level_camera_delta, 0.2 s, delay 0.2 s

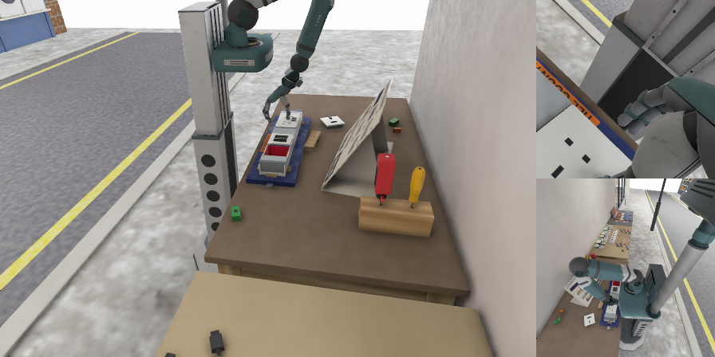R 27 607 1416, 13 98 -13, -99 14 5, 61, tips 16 9 125, 23 85 125, 6 86 125. Base. Camera 688, -2 54 84, 100 3 0

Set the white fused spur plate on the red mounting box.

R532459522489508491535t500479498i500518500m500520500 B500500500
